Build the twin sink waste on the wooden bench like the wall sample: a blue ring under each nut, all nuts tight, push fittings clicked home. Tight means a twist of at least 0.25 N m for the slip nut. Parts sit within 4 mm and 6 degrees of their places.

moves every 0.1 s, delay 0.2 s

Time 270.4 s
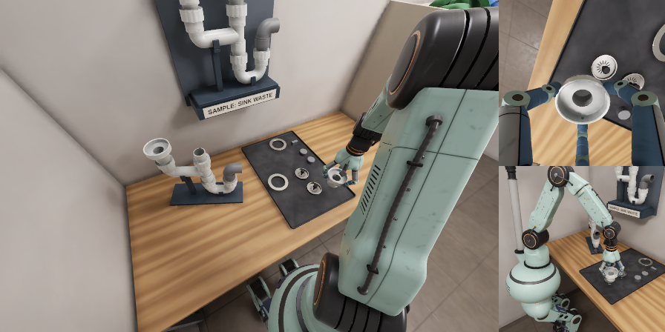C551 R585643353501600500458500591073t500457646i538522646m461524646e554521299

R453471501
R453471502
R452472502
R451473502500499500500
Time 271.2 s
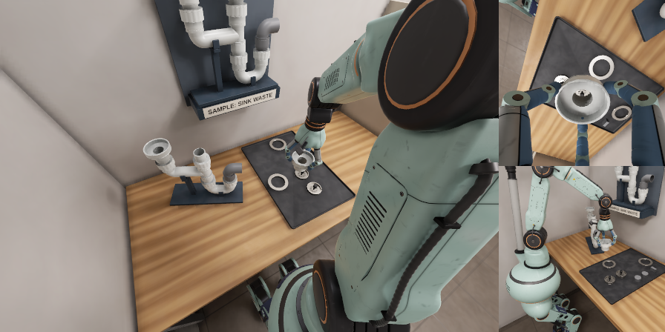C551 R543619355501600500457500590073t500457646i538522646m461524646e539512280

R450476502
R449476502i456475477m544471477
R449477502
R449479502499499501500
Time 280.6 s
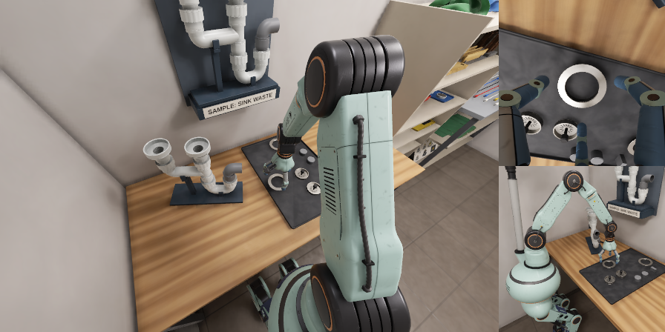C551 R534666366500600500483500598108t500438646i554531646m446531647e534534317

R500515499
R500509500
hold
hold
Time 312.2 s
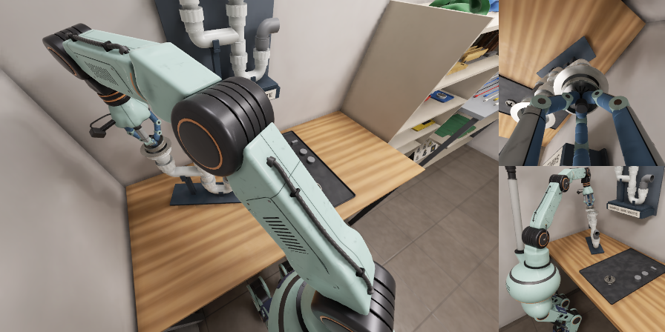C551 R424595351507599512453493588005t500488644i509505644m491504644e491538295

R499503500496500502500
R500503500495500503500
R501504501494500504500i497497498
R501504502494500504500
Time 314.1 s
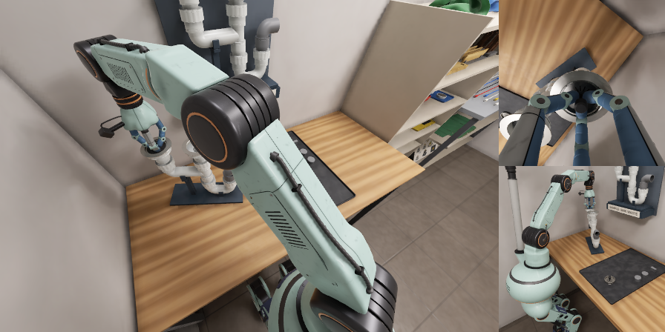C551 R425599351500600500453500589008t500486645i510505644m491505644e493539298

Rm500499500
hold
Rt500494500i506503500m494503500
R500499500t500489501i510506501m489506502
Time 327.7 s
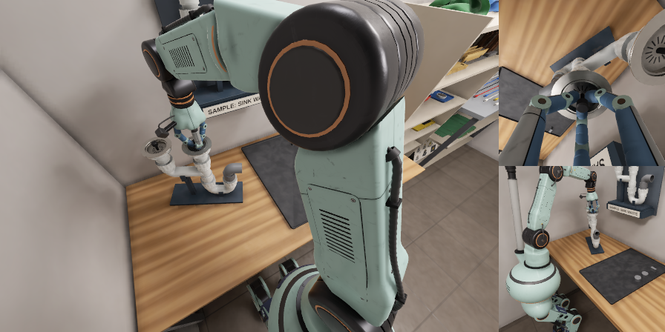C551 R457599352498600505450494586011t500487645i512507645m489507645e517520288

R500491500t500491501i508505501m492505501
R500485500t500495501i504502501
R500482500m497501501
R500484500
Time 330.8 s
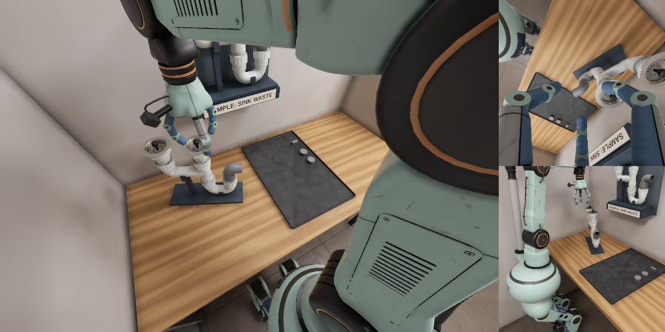C551 R469575330500600500449500586070t500457647i537521646m463522647e532511272

done
